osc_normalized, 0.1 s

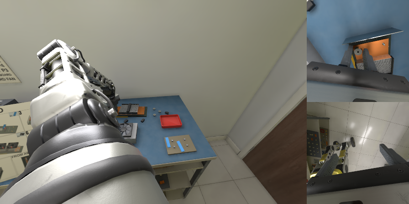R 280 -356 1143, 0 0 -100, 0 -100 0, 110. L 152 688 883, 0 0 -100, 86 52 -1, 28. Base. Head 57 36. Camera 87 74 1361, 44 68 -58, 84 -54 0

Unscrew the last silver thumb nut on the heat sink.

[0.000, 0.000, 0.000, 0.000, 0.000, 0.000, -1.00, 0.001, -0.003, 0.001, -0.007, -0.008, -0.357, 0.50, 0.000, 0.000, 0.000, 0.000, 0.000]
